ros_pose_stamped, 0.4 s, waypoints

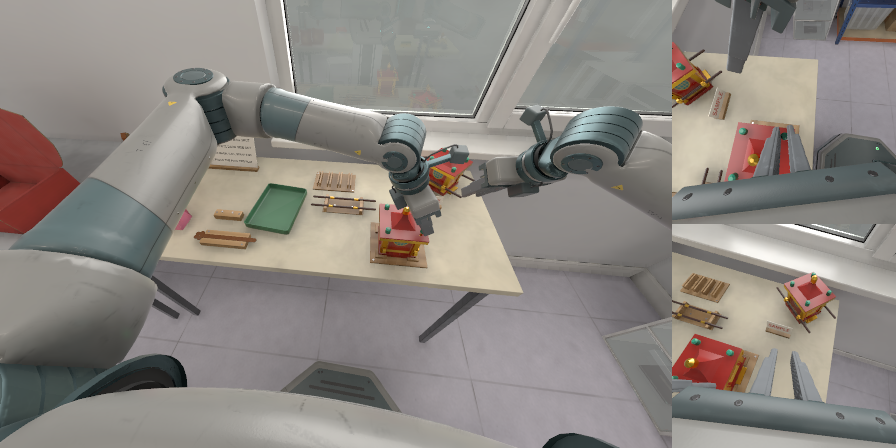R 604 -267 181, 53 12 -84, 21 -98 0, 25. L 504 -153 140, 13 -44 -89, -96 -29 1, 13. Base. Camera 131 10 565, 63 10 -77, 15 -99 0
right_pose: {position: {x: 0.6044, y: -0.2672, z: 0.1811}, orientation: {x: -0.953, y: -0.100, z: -0.283, w: 0.031}}
right_gripper: {position: 0.0250}
left_pose: {position: {x: 0.5036, y: -0.1535, z: 0.1401}, orientation: {x: 0.782, y: -0.577, z: 0.187, w: 0.141}}
left_gripper: {position: 0.0129}
base: {forward: 0.0000, left: 0.0000, turn_left: 0.000}

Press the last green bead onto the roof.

right_pose: {position: {x: 0.6043, y: -0.2667, z: 0.1813}, orientation: {x: -0.953, y: -0.100, z: -0.283, w: 0.031}}
left_pose: {position: {x: 0.5039, y: -0.1531, z: 0.1260}, orientation: {x: 0.783, y: -0.577, z: 0.188, w: 0.141}}
left_gripper: {position: 0.0000}
base: {forward: 0.0000, left: 0.0001, turn_left: 0.000}
